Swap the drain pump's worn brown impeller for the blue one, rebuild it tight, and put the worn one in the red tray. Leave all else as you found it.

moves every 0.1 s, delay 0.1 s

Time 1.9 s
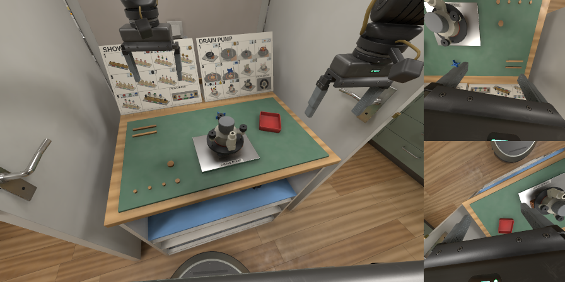C548 R577564332500600500400500496110e620490286 L465559366500600500400500496110e438490307

hold
B500500497
B500500488
B500500475
R502500499 B500500463
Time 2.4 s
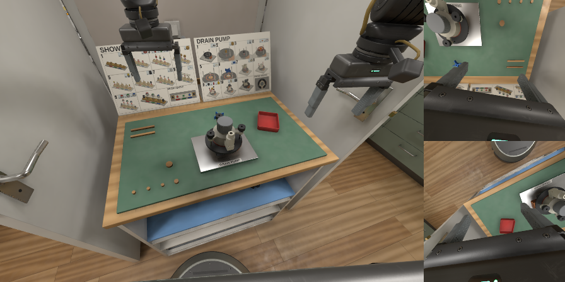C548 R577564332500600500400500496110e620490287 L465559366500600500400500496110e438490306

L503499500 B500500452
B500500442
R501500499 L502500500 B500500434
B500500428
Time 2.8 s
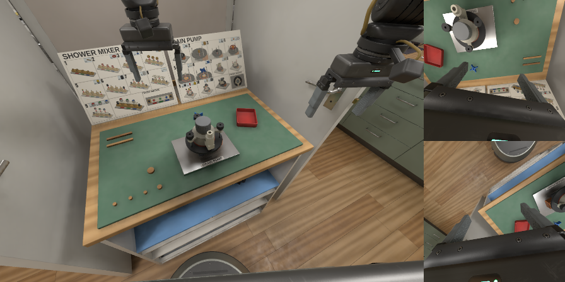C548 R577564332500600500400500496110e619490289 L465559366500600500400500496110e436490305

B500500424
B500500421
B500500420
B500500423
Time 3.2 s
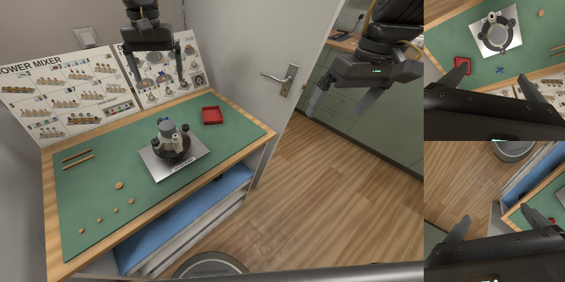C548 R577564332500600500400500496110e619490289 L466559367500600500400500496110e436490305

B500500426
B500500432
B500500439
B500500448
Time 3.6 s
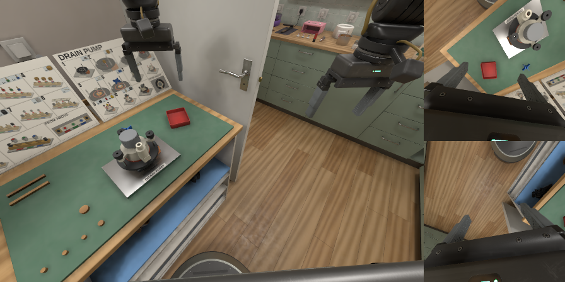C548 R577564332500600500400500496110e619490289 L466559367500600500400500496110e437490306

B500500459
L498500499 B500500471
B500500483
R497499501 L497500500
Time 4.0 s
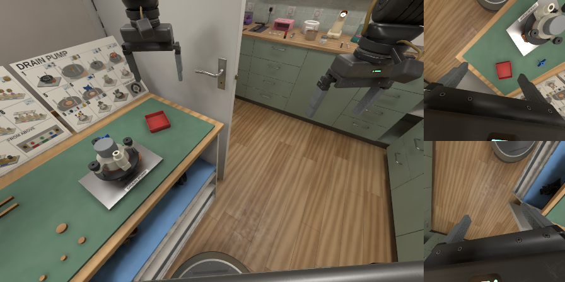C548 R577564332500600500400500496110e620490287 L465559366500600500400500496110e437490307

L498500500
hold
hold
hold
